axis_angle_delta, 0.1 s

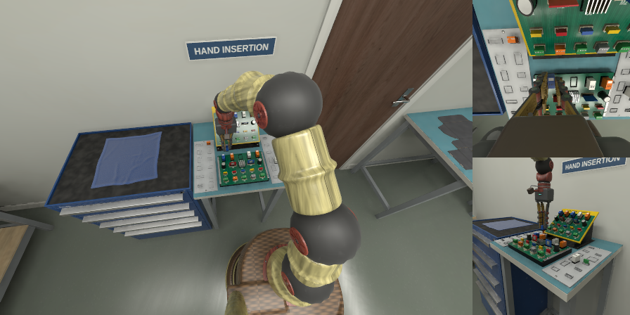R 599 193 98, 0 1 -100, 6 -100 -1, 15. Camera 49 188 821, 55 -4 -84, -8 -100 0

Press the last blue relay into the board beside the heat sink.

position: -1.8 -4.9 -0.7; rotation: -0.89 0.45 0.04 0.6; gripper: 0.7
